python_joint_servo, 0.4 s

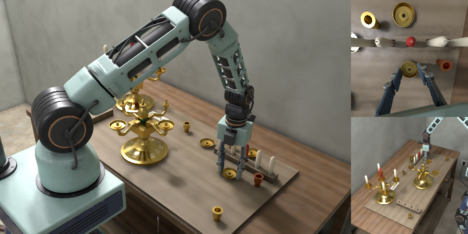R joints 19 55 14 95 -22 33 -8, 547 -76 838, 0 0 -100, 27 -96 0, 50. Torso joints 441. Base. Camera -275 -616 1613, 62 60 -51, 70 -71 1
arm.servo_j([0.334, 0.963, 0.252, 1.651, -0.380, 0.578, -0.133])
arm.gripper.move(0.050)
torso.move(0.441)
base.move(0.000, 0.000, 0.000)

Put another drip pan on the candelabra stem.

arm.servo_j([0.337, 0.949, 0.256, 1.657, -0.377, 0.585, -0.135])
arm.gripper.move(0.043)
